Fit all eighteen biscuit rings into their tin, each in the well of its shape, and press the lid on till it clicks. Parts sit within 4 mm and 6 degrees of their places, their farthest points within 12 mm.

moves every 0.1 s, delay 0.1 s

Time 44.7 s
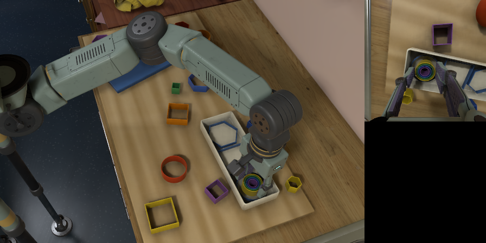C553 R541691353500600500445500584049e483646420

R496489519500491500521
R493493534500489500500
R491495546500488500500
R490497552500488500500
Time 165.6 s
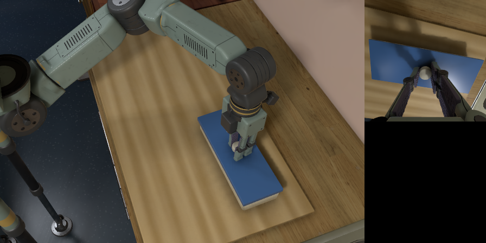C553 R533685372503600499552498415026e472639438

R501501499
R502501500501500500500
R504500501
R503501501499500502500
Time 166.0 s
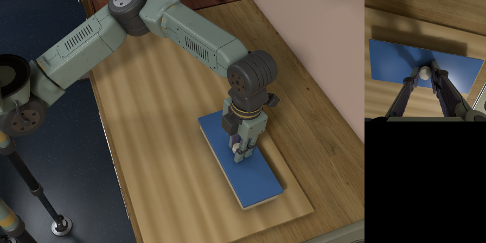C553 R534685371503600501552499414026e472639437

R502502501498500503500
R501504501499500502500
R500505500
R500504500500500500500
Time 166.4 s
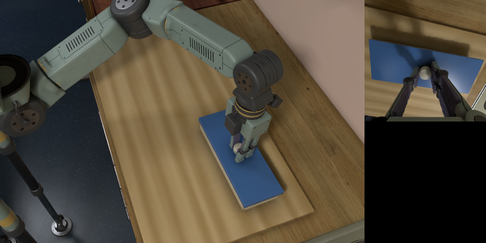C553 R534687372499600500552500414026e473641437

hold
hold
R501505500
R501508500
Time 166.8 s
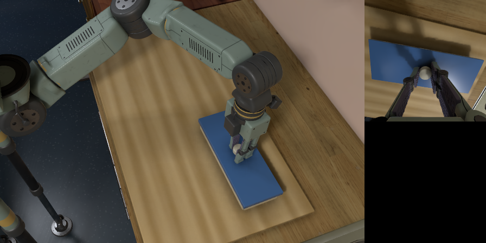C553 R534687372499600499552500414026e473641437

R501512500
R501514500
R501510500
R501506500
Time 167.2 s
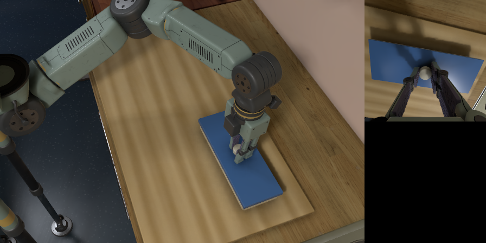C553 R534687372500600499552500414026e474641437

R501503501
R501500501
hold
hold
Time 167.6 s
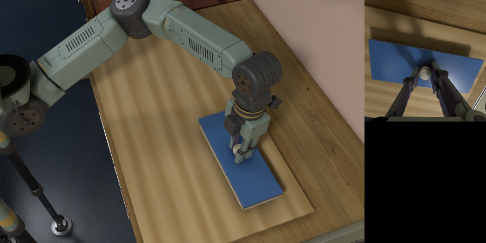C553 R534687372499600499552500414026e473641437

R501505500
R501509500
R501513500
R501516500
R501517500
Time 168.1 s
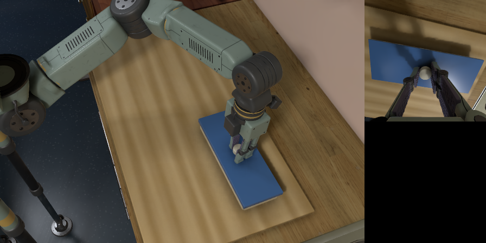C553 R534687372499600499552500414026e474641437

R501516500
R501511500
R501506500
R501503500
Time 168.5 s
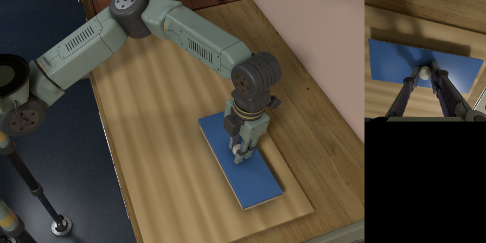C553 R534687372500600499552500414026e473641437

R501501500
hold
hold
R501500500
R501500500500500500514
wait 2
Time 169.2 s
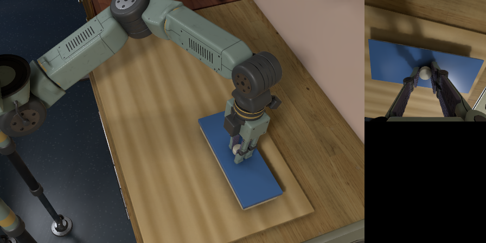C553 R534687372499600499552500414026e473641437

hold
hold
hold
R500499500500500500520
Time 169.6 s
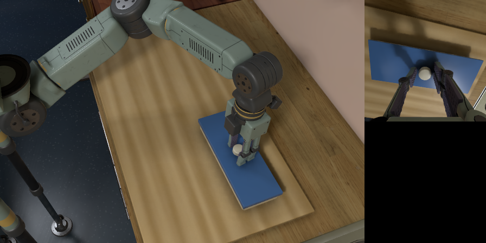C553 R534687372499600499552500414040e473641437

R500490500
R499478500501500499537
R493466501
R485459503500500500540
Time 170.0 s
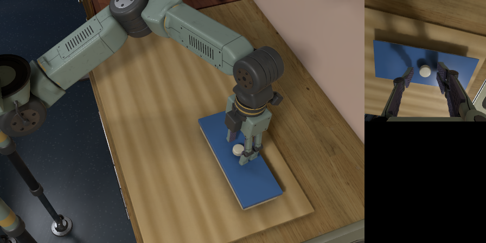C553 R534683372500600500552500414058e473639436

R479459504500500500533
R476465504
R479476503
R486488503
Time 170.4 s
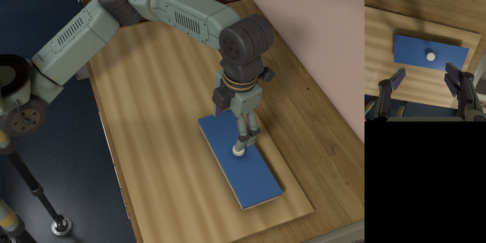C553 R526666373501600500552500414094e467630437

R493496502
R498499500
hold
hold
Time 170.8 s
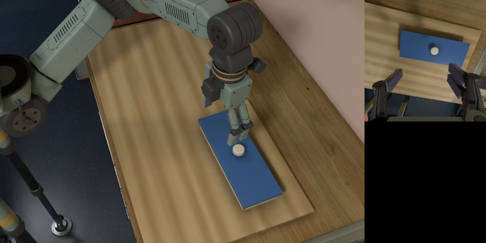C553 R522662374500600500552500414100e464628438

hold
hold
hold
hold
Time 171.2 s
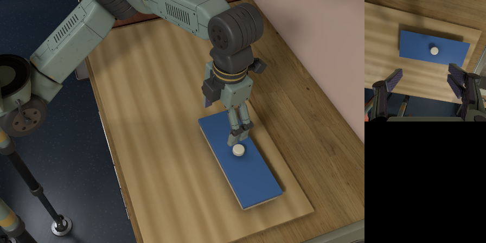C553 R522662374500600500552500414100e465628438

hold
hold
hold
hold
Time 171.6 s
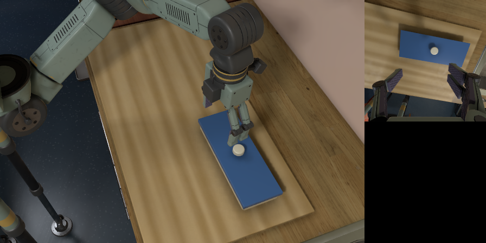C553 R522662374500600500552500414100e465628438

done
